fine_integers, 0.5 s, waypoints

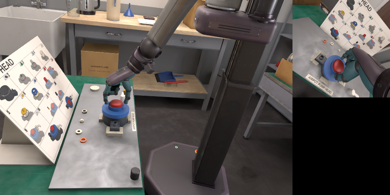R 390 317 100, 0 0 -100, 90 43 0, 37, tips 15 11 125, 15 83 126, 6 44 73, -10 40 62, -21 39 57. Camera 199 975 512, 11 -87 -49, -97 -19 12
39038,31729,9961,16803,26488,9,3728,1506,1080,12454,1450,8263,12569,624,4352,7250,-999,3991,6201,-2128,3851,5654

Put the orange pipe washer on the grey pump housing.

39044,31706,10918,16813,26493,-17,3696,1505,1061,12455,1455,8241,12569,624,4339,7382,-996,3994,6577,-2153,3935,5961
